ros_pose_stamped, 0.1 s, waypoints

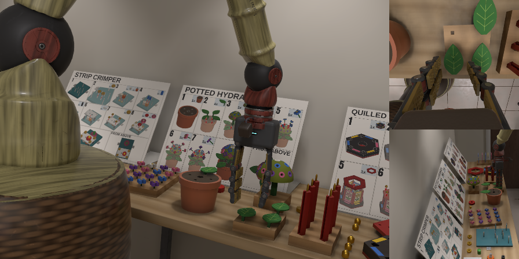R 508 -84 77, -1 0 -100, 41 -91 0, 49. Base. Camera -255 -707 412, 67 72 -19, 74 -66 8
pose: {position: {x: 0.5082, y: -0.0842, z: 0.0771}, orientation: {x: -0.977, y: -0.212, z: 0.002, w: 0.001}}
gripper: {position: 0.0489}
base: {forward: 0.0000, left: 0.0000, turn_left: 0.000}

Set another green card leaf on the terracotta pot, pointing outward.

pose: {position: {x: 0.5083, y: -0.0832, z: 0.0590}, orientation: {x: -0.977, y: -0.212, z: 0.002, w: 0.000}}
base: {forward: 0.0002, left: 0.0001, turn_left: 0.000}
